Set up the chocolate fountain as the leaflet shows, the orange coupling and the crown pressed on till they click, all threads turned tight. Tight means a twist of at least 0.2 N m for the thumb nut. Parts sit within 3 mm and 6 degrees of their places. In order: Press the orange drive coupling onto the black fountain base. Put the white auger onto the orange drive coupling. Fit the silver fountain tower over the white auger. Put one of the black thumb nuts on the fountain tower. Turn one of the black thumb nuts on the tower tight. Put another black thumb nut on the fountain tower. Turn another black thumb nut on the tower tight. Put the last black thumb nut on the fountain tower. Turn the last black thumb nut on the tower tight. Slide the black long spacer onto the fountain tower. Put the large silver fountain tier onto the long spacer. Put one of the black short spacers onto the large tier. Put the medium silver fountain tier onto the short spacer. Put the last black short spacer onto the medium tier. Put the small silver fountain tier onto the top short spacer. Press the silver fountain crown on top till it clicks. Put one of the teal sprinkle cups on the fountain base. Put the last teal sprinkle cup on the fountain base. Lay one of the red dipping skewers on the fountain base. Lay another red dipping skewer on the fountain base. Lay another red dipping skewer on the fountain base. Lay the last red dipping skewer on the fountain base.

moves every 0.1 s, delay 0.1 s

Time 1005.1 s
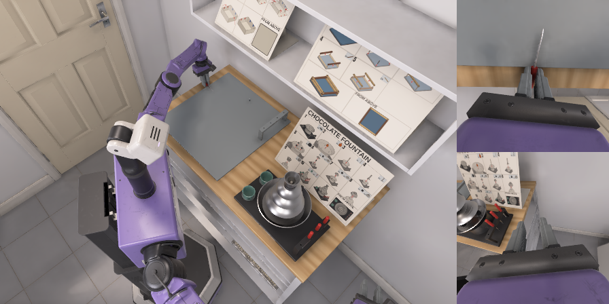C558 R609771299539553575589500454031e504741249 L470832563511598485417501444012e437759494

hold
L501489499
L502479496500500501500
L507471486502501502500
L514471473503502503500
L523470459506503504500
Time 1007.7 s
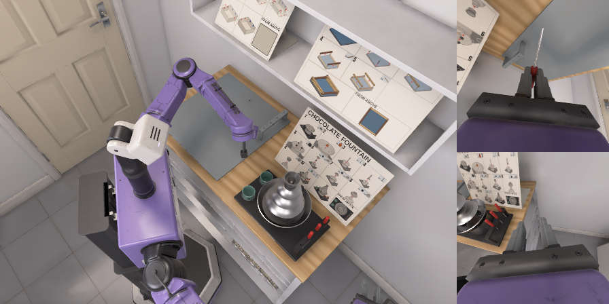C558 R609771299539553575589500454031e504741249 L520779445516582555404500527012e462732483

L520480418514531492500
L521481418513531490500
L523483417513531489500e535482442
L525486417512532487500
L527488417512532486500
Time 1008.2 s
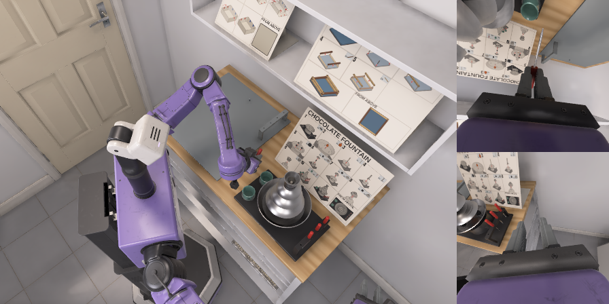C558 R609771299539553575589500454031e504741249 L530770408554563556428500569012e484720455

L530492419511531484500
L533495420510530483500e520506451
L536500424508529482500e519515458
L538506430507527481500e518522464
L542513436505525480500e516526468
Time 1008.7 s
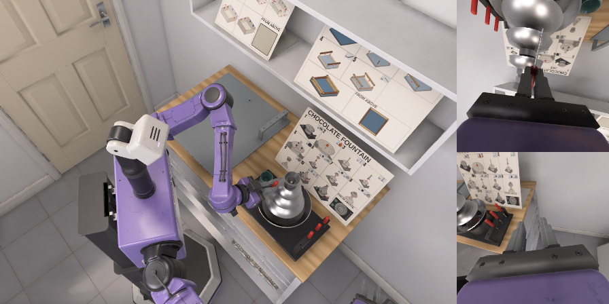C558 R609771299539553575589500454031e504741249 L541767377583542537460499591012e491720437

L546520440504523479500e516534469
L549526443503522479500e515541471
L550530445502522478500e513546472
L542531454502519481500e510545474
L531530466501514486500
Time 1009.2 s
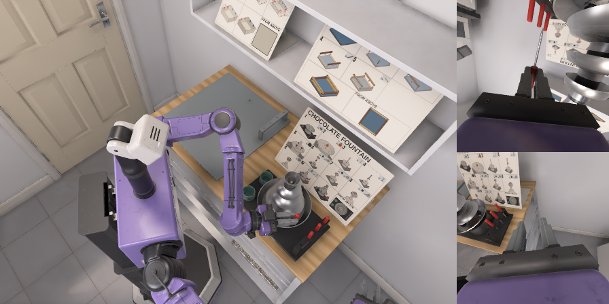C558 R609771299539553575589500454031e504741249 L561775352599513509491500600012e498734423

L518527480500509492500
L509525492
L504522499
L502519501
L501514501
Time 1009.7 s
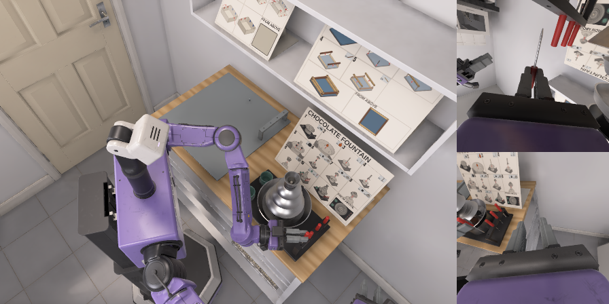C558 R609771299539553575589500454031e504741249 L569787342600500496504500600012e500746417

hold
hold
hold
hold
hold
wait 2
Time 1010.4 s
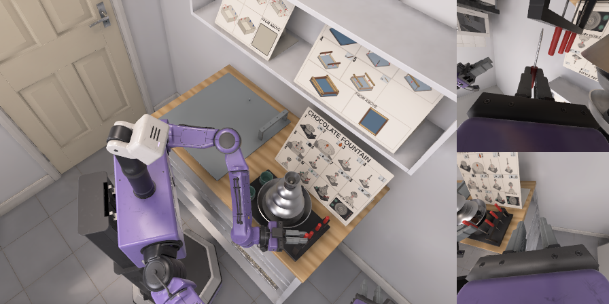C558 R609771299539553575589500454031e504741249 L569790342600500496504500600012e500748416

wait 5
L500500501
L501500501501500500500
L501502501
L500503500
L500505500
L500505500
L500506500
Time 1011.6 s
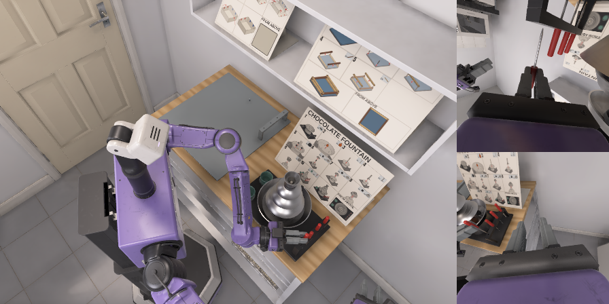C558 R609771299539553575589500454031e504741249 L569791343600500496504499600012e500748415

L499505500
L499505500
hold
hold
L500501500
